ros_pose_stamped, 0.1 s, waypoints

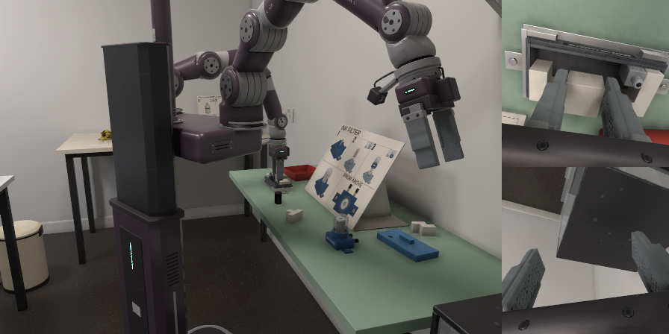R -34 -739 1145, -7 -38 -92, 100 -2 -6, 94. L 494 61 852, 2 0 -100, 50 87 1, 38. Base. Camera -666 -948 1284, 68 69 -25, 71 -71 -1
right_pose: {position: {x: -0.0345, y: -0.7392, z: 1.1446}, orientation: {x: 0.696, y: 0.691, z: -0.160, w: 0.114}}
right_gripper: {position: 0.0940}
left_pose: {position: {x: 0.4936, y: 0.0606, z: 0.8523}, orientation: {x: 0.258, y: 0.966, z: 0.002, w: 0.008}}
left_gripper: {position: 0.0382}
base: {forward: 0.0000, left: 0.0000, turn_left: 0.000}

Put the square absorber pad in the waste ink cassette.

right_pose: {position: {x: -0.0343, y: -0.7386, z: 1.1449}, orientation: {x: 0.695, y: 0.693, z: -0.158, w: 0.111}}
left_pose: {position: {x: 0.4934, y: 0.0610, z: 0.8465}, orientation: {x: 0.258, y: 0.966, z: -0.001, w: 0.009}}
left_gripper: {position: 0.0338}
